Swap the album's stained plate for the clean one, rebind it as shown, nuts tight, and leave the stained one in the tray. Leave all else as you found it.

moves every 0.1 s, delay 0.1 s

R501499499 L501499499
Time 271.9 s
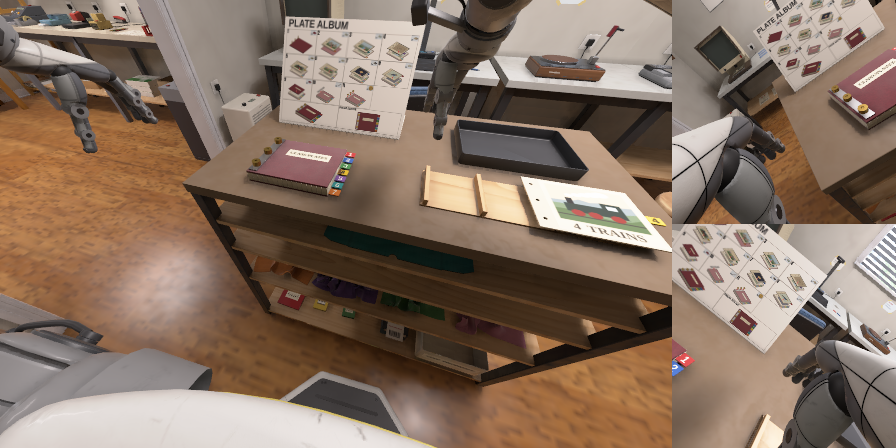C547 R548548367500600500523500597104t509490633i525612635m507613635r489613631e616516301 L398550358500600500477500403104t509510633i525388635m506387635r489387631e352558280 E514548

R501497499 L501497498
R501493499e499494501 L501492498e500493500
R500486498e499488501 L501485498e500486500
R500479498e499482501 L501479499e500480500
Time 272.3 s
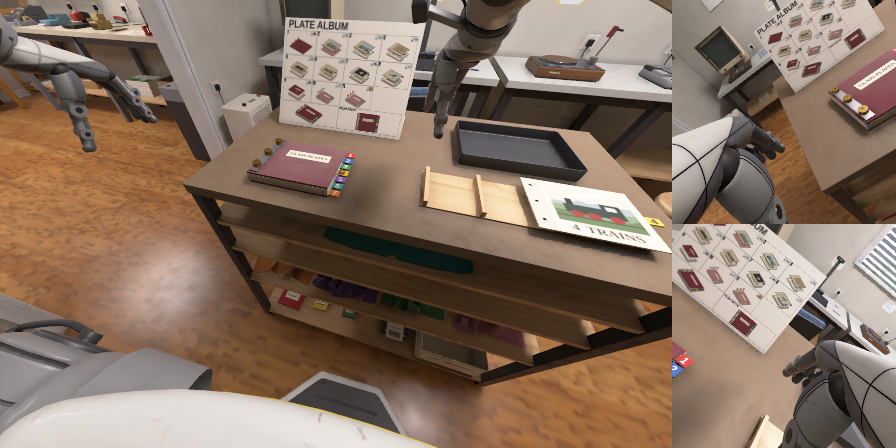C547 R548548367500600500523500597104t509490633i525612635m507613635r489613631e616517301 L399550357500600500477500403104t509510633i525388635m506387635r489387631e352558280 E514548

R501475498e499479501 L500475499e500476501
R501473499e499476501 L500473499e500474501
R501474499e499477501 L501473498e500474501
R501476499e499478501 L501476498e500476500
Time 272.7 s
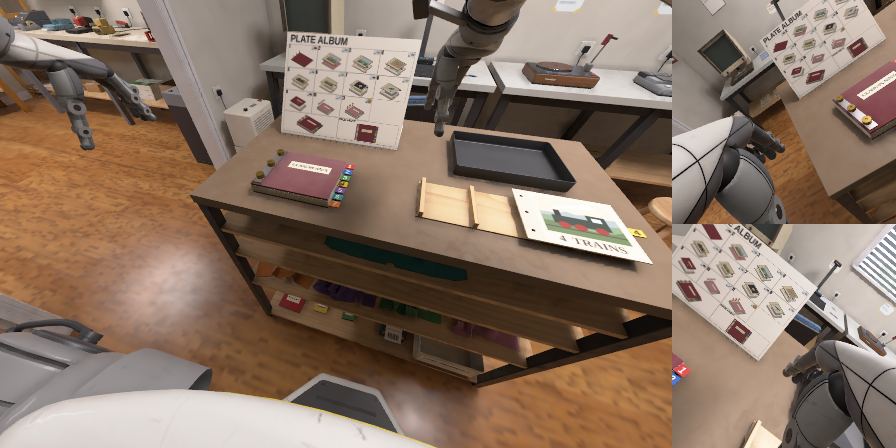C547 R548546367500600500523500597104t509490633i525612635m507613635r489613631e616517301 L398549358500600500477500403104t509510633i525388635m506387635r489387631e352558281 E514548

R501477498e499479501 L501477499e500477500
R501478498e499479501 L501477499e500478500
R500478498e499479501 L501477499e500478501
R501478499e499479501 L500477498e500478500
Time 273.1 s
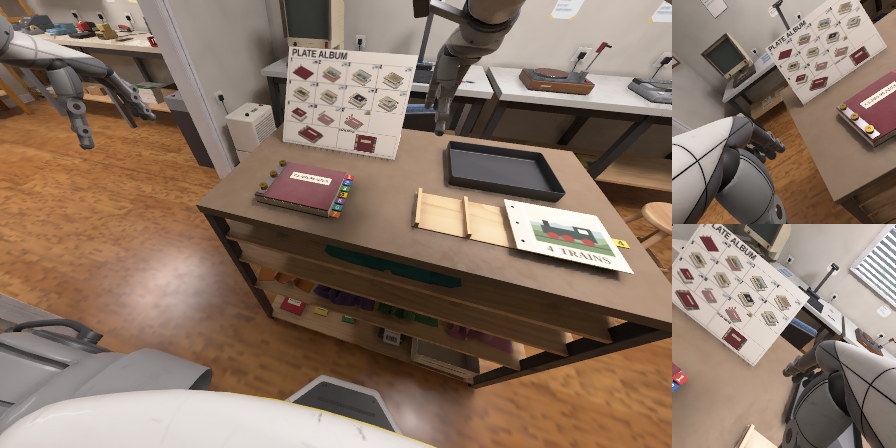C547 R548546367500600500523500597104t509490633i525612635m507613635r489613631e616517301 L399548357500600500477500403104t509510633i525388635m506387635r489387631e352557280 E514548

R501478499e499480501 L500478498e500478500
R501479499e499481501 L501479498e500479500
R500480498e499482501 L501480499e500480501
R501481498e499483502 L501481499e500481500
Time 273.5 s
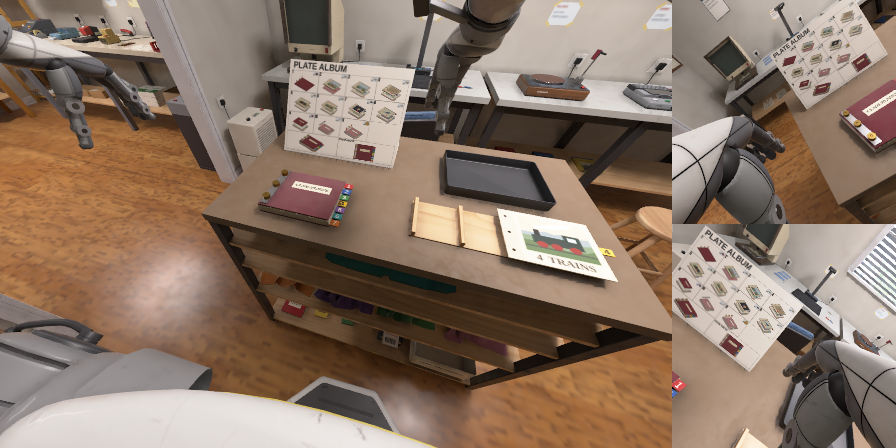C547 R548546367500600500523500597104t509490633i525612635m507613635r489613631e616516301 L399548357500600500477500403104t509510633i525388635m506387635r489387631e352557280 E514548

R501479498e499481501 L501479499e500479500
R501480499e499481501 L501479498e500480500
R501484499e500483502 L501483498e500483500
R501490498e501488502 L501489498e500488499
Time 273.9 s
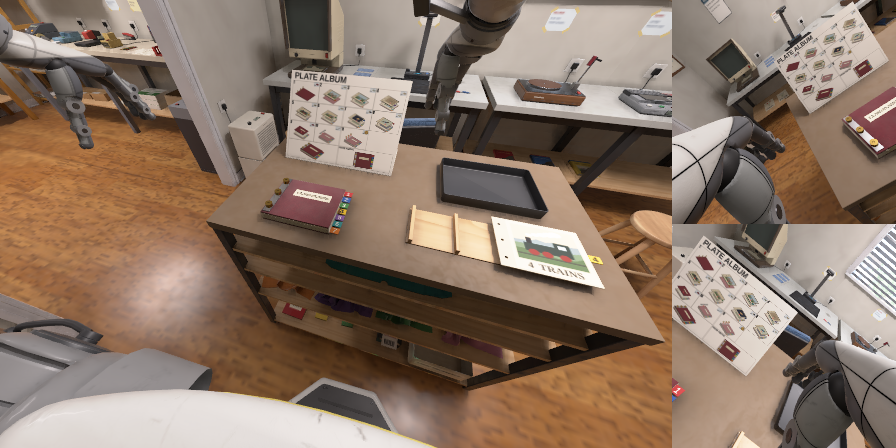C547 R548546367500600500523500597104t509490633i525612635m507613635r489613631e616516301 L398548357500600500477500403104t509510633i525388635m506387635r489387631e352557280 E514548

hold
R501499499
hold
hold
